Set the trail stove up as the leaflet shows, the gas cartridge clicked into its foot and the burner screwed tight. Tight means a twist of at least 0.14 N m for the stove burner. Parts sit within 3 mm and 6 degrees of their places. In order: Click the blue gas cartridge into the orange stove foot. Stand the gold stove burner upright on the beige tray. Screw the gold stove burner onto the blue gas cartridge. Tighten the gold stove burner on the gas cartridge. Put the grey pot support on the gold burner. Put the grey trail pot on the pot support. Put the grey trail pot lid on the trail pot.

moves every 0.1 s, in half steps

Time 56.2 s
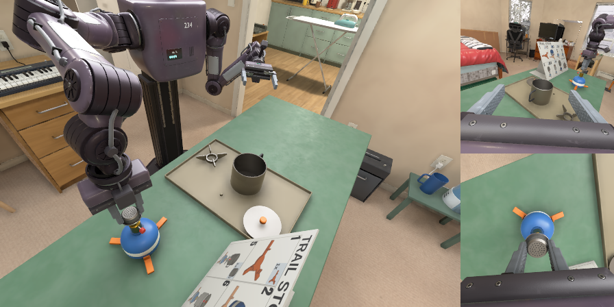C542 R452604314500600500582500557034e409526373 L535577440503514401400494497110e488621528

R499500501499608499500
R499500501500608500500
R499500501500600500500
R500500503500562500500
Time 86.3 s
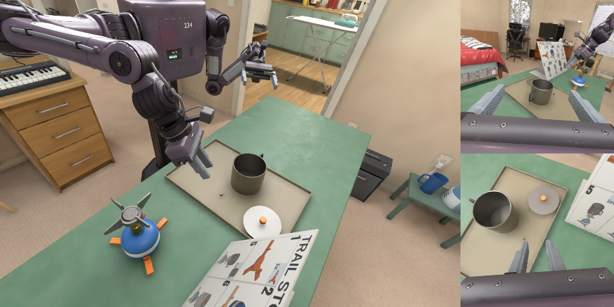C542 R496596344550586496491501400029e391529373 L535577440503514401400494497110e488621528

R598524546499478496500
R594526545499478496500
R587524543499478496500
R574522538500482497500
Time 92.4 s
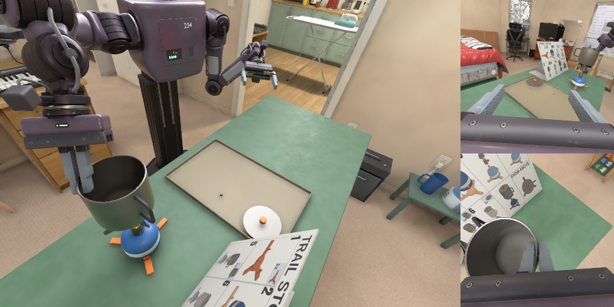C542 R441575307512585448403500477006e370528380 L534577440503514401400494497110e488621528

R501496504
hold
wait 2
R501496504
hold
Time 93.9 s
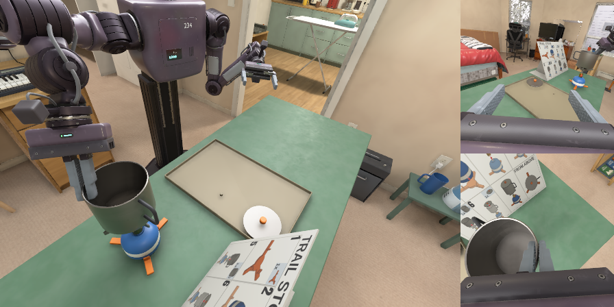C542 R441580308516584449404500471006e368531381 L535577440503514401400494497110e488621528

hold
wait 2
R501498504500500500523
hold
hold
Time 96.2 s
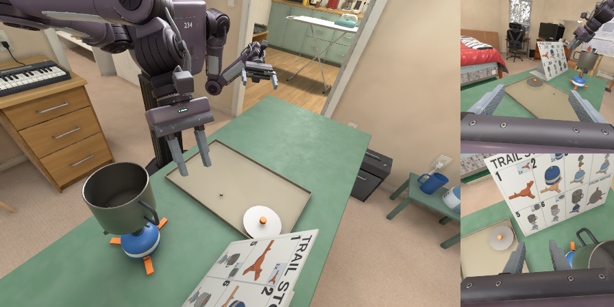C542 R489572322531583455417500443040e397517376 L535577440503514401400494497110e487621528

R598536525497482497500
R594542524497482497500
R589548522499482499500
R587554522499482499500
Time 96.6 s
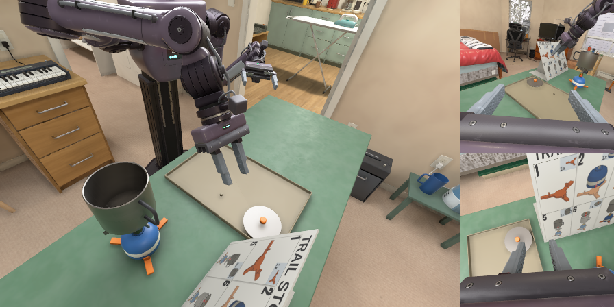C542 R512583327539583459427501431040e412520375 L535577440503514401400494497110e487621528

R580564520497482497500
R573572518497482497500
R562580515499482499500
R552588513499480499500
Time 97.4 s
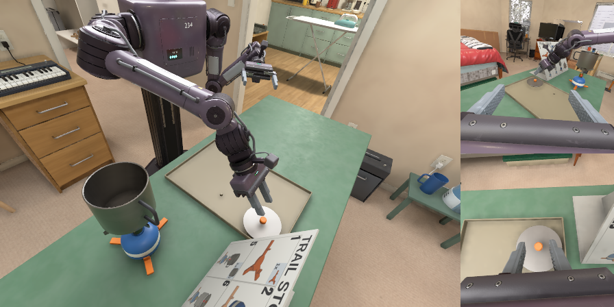C542 R534619332550581469447500415040e431538375 L535577440503514401400494497110e487621528

R499534501
hold
hold
hold
hold
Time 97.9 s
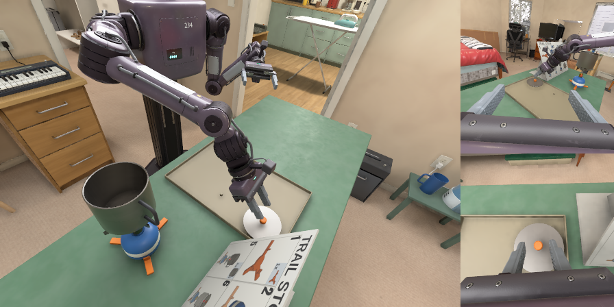C542 R534622332551581470449500414040e431540375 L535577440503514401400494497110e487621528

hold
hold
R497498500
hold
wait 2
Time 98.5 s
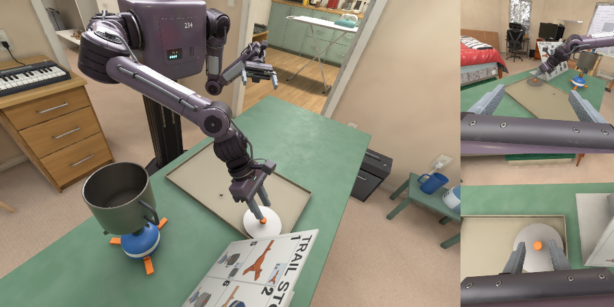C542 R534622331551581470449500414040e431540375 L535577440503514401400494497110e487621528

R504524499
R509550495
R509556495
R507542496
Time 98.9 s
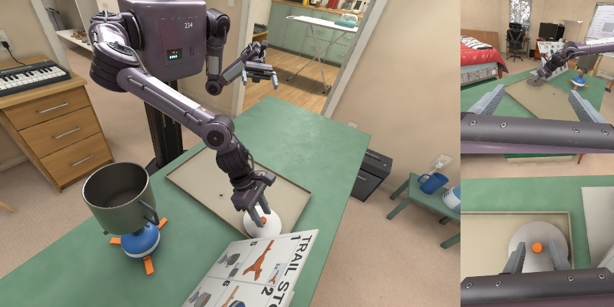C542 R536631330551581470449500414040e434546376 L535577440503514401400494497110e487621528

R503522500
hold
hold
hold
R497498500499500501460
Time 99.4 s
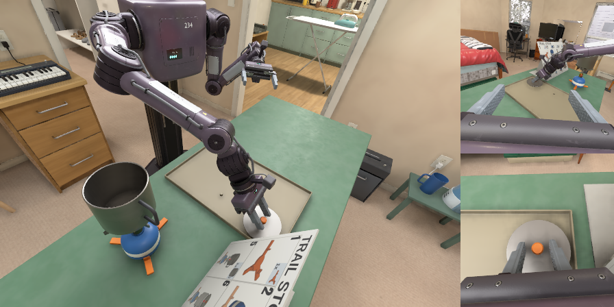C542 R536633330551581470449500414040e436548377 L535577440503514401400494497110e487621528

hold
R499498501500500500500
hold
R497498503
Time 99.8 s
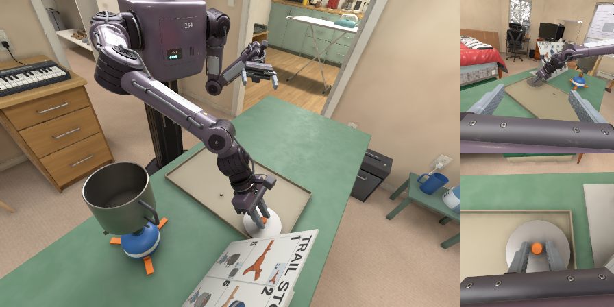C542 R536633330550581470449500414029e436548377 L535577440503514401400494497110e487621528

hold
R499494501
R499478501
R499456501
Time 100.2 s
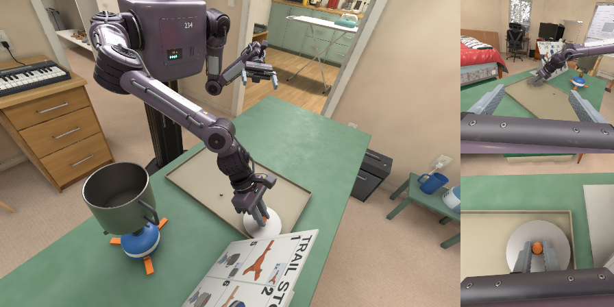C542 R536632330550581470449500414018e435547377 L535577440503514401400494497110e487621528

R492430500500504500500
R486410499500510500500e485446498
R475400496500512500500
R462404494500512500500
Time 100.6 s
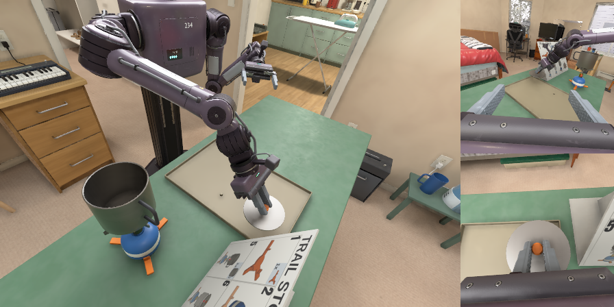C542 R534616330549581467445500417018e431536375 L535577440503514401400494497110e487621528

R448410490500512500500
R441412488501512501500
R434416486501514501500
R431422486500514500500
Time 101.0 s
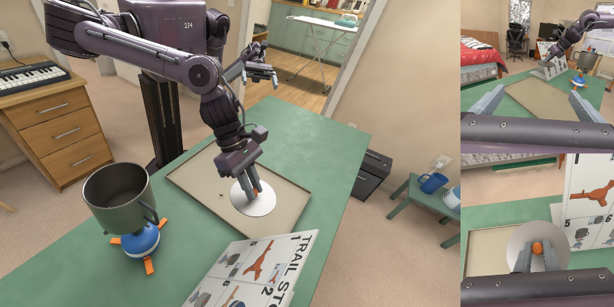C542 R521594327545581462436500423018e419526374 L535577440502514401400494497110e487621528

R424426484500512500500
R420430483500512500500
R419434484500512500500
R416438484501512501500
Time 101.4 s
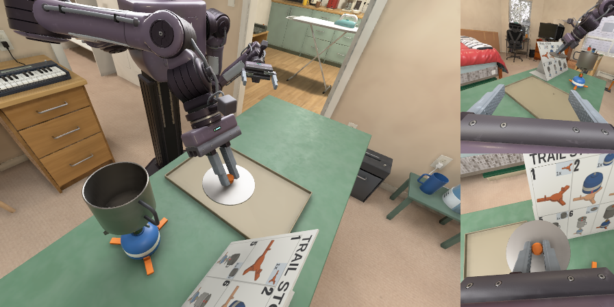C542 R504579323542580458429500429018e404521374 L535577440502514401400494497110e488621528

R413442484501514501500e444480510
R410446484500514500500
R409450482500512500500
R405454481501512501500
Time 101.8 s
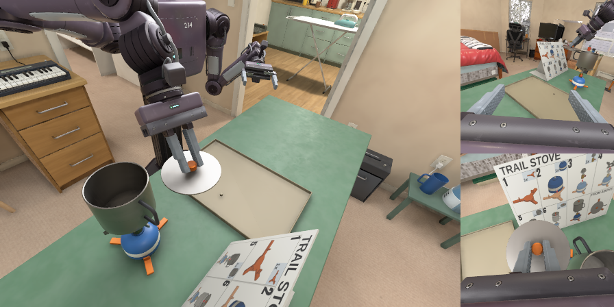C542 R485567319538581454423500437018e390518376 L535577440503514401400494497110e488621528

R405460481500512503500
R405468481499512501500
R406480482500512500500
R410494484500512500500
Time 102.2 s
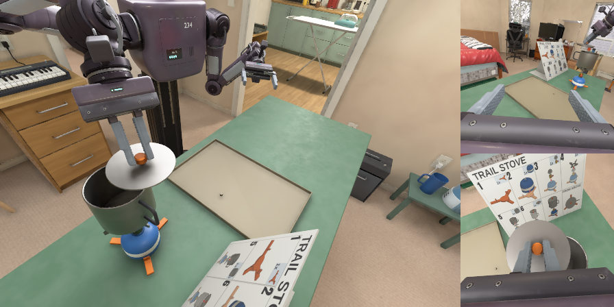C542 R464561314533581451417500444018e377521379 L534577440503514401400494497110e488621528

R431516489500510500500
R456530493500508500500e474516507
R482524498
R497506503499502501500
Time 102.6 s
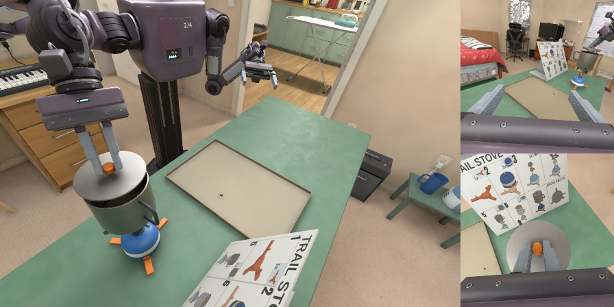C542 R453565312530581450414500449018e370525381 L534577440503514401400494497110e488621528

hold
hold
hold
hold
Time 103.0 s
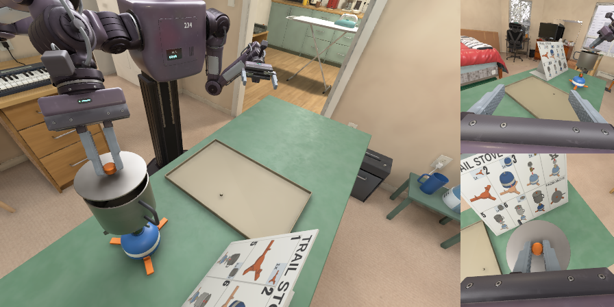C542 R453566312530581449414499449018e370525381 L534577440503514401400494497110e488621528

R501508501
R501520501
R500520503
R498516504
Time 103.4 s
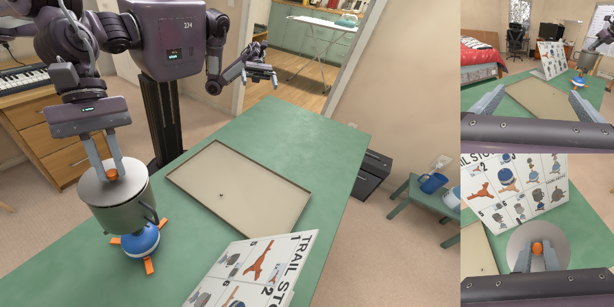C542 R453569312529581449414499449018e369527381 L534577440503514401400494497110e488621528

R500512503
R500510503
hold
R501500504
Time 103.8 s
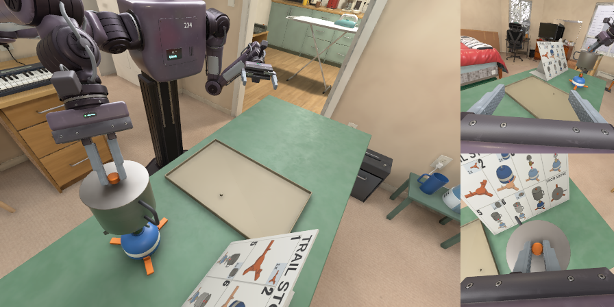C542 R453572312530581449414500449018e369528381 L534577440503514401400494497110e488621528

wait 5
R501498504
hold
hold
hold
R500498503500500500517
hold
hold
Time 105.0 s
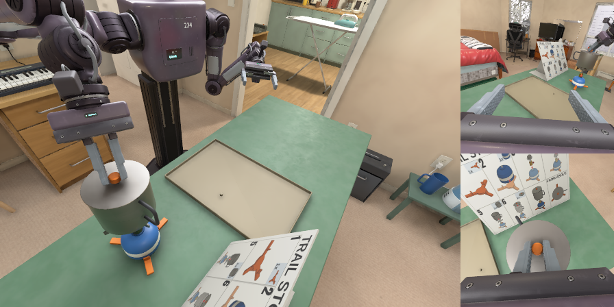C542 R454572312530581449414500449018e369528381 L534577440503514401400494497110e488621528

hold
hold
hold
hold
hold
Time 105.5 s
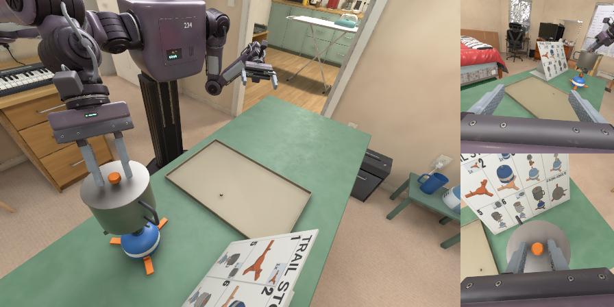C542 R454572312530581449414500449035e369528381 L534577440503514401400494497110e488621528

R495470510500500500531
R490444519
R481438539
R471446555
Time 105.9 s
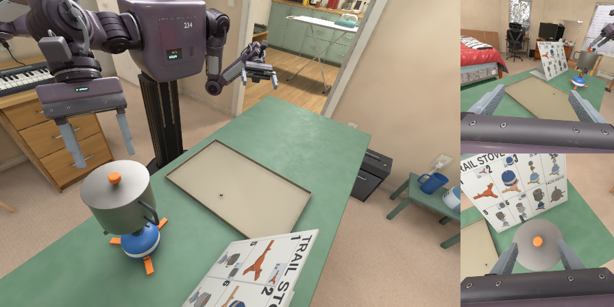C542 R451562318530581449414500449066e367526382 L535577440503514401400494497110e488621528

R470458554e473492518
R473472545e475482523
R484486527e485484516
hold
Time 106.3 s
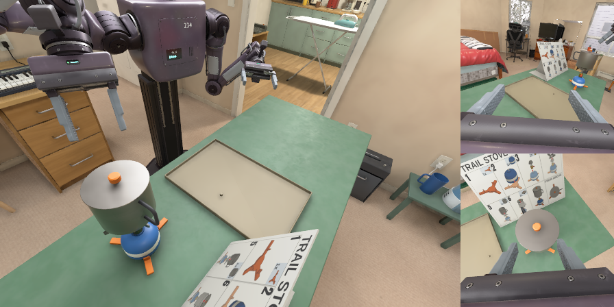C542 R446557325530581449414500449066e362525386 L534577440503514401400494497110e488621528

hold
hold
hold
hold
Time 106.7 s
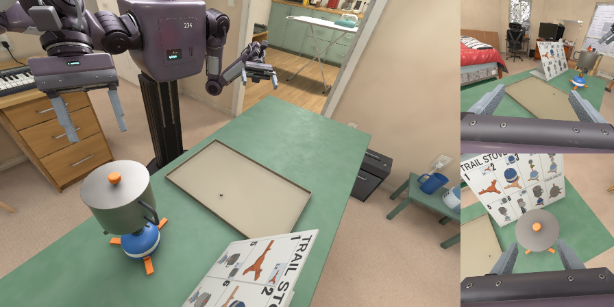C542 R446557325530581449414500449066e362524386 L534577440503514401400494497110e488621528

hold
hold
hold
hold
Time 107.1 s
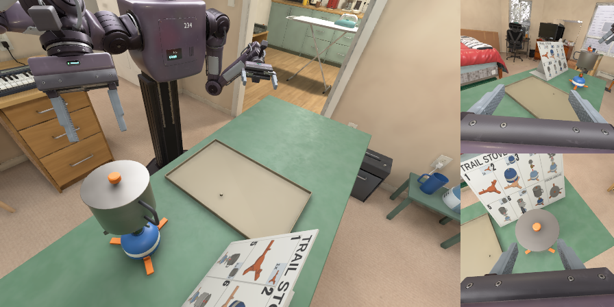C542 R446557325530581449414500449066e362524386 L534577440503514401400494497110e488621528

hold
hold
hold
hold
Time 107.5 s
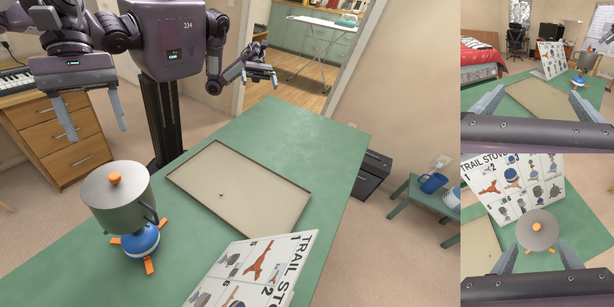C542 R446557325530581449414500449066e362524386 L534577440503514401400494497110e488621528

done
